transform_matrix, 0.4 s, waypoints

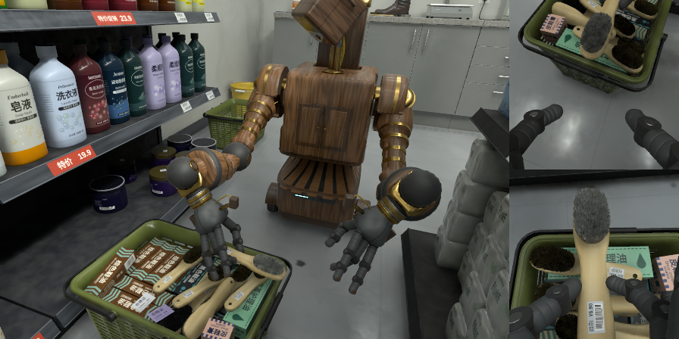R 740 -102 345, 7 61 -79, 100 -4 6, 23, tips 0 -21 143, 23 87 141, 0 19 146, -23 77 145. L 704 125 387, 18 -62 -77, -96 -26 -2, 63, tips 0 41 145, 23 -102 130, 0 -40 146, -23 -102 129. Camera 1327 133 880, -85 -28 -44, -33 94 3
right matrix: -0.002 0.998 0.069 0.740 0.790 -0.041 0.612 -0.102 0.613 0.056 -0.788 0.345; gripper: 0.023; thumb: 0.000 -0.021 0.143; index: 0.023 0.087 0.141; middle: 0.000 0.019 0.146; ring: -0.023 0.077 0.145
left matrix: 0.191 -0.965 0.181 0.704 -0.743 -0.262 -0.616 0.125 0.642 -0.017 -0.767 0.387; gripper: 0.063; thumb: 0.000 0.041 0.145; index: 0.023 -0.102 0.130; middle: 0.000 -0.040 0.146; ring: -0.023 -0.102 0.129

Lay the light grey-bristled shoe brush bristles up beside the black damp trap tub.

right matrix: 0.307 0.895 0.323 0.730 0.720 -0.440 0.537 -0.192 0.623 0.067 -0.780 0.344; gripper: 0.008; thumb: 0.000 0.000 0.135; index: 0.023 0.089 0.140; middle: 0.000 -0.016 0.128
left matrix: 0.288 -0.927 0.243 0.687 -0.708 -0.376 -0.597 0.144 0.645 0.000 -0.764 0.395; gripper: 0.064; thumb: 0.000 0.042 0.145; middle: 0.000 -0.039 0.146; ring: -0.023 -0.103 0.129
